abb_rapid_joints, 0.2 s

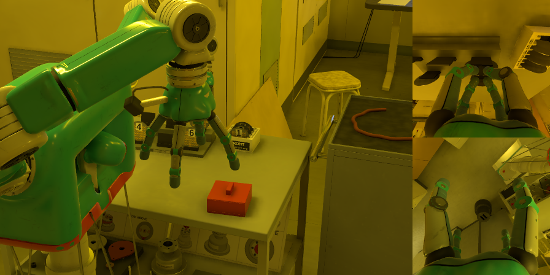R joints 123 73 -86 86 -57 111 132, 418 -311 1355, 0 0 -100, -1 100 0, 126, tips 0 -73 123, 72 0 123, 0 72 123, -72 0 123. L joints 41 118 -97 74 -33 66 -14, 140 729 1003, -2 -25 -97, 73 66 -18, 15, tips 0 14 123, 15 0 123, 0 -15 123, -14 0 124. Torso joints 530. Base. Camera 664 -1104 1777, -24 87 -42, 97 26 -1
T_ROB_R: MoveAbsJ [122.7,73.0,-85.6,85.8,-57.1,110.8,132.2], vmax, fine, tool0;
T_ROB_R: g_MoveTo 126.1;
T_ROB_R: Set_thumb [0.0,-72.6,123.2];
T_ROB_R: Set_index [72.4,0.0,123.3];
T_ROB_R: Set_middle [0.0,72.4,123.3];
T_ROB_R: Set_ring [-72.4,0.0,123.3];
T_ROB_L: MoveAbsJ [40.6,117.9,-97.4,74.3,-32.6,66.0,-14.4], vmax, fine, tool0;
T_ROB_L: g_MoveTo 15.3;
T_ROB_L: Set_thumb [0.0,14.0,123.3];
T_ROB_L: Set_index [15.1,0.0,123.1];
T_ROB_L: Set_middle [0.0,-14.8,123.3];
T_ROB_L: Set_ring [-14.4,0.0,123.6];
Set_torso [529.6];
Set_base [0.0,0.0,0.0];

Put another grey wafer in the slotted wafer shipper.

T_ROB_R: Set_thumb [0.0,-72.5,123.2];
T_ROB_R: Set_index [72.3,0.0,123.3];
T_ROB_R: Set_middle [0.0,72.3,123.3];
T_ROB_R: Set_ring [-72.3,0.0,123.3];
T_ROB_L: MoveAbsJ [40.3,117.6,-97.9,74.9,-32.2,64.8,-14.6], vmax, fine, tool0;
T_ROB_L: g_MoveTo 6.6;
T_ROB_L: Set_thumb [0.0,9.0,123.3];
T_ROB_L: Set_index [10.1,0.0,123.0];
T_ROB_L: Set_middle [0.0,-9.7,123.3];
T_ROB_L: Set_ring [-8.4,0.0,123.5];
Set_base [0.1,0.0,0.0];
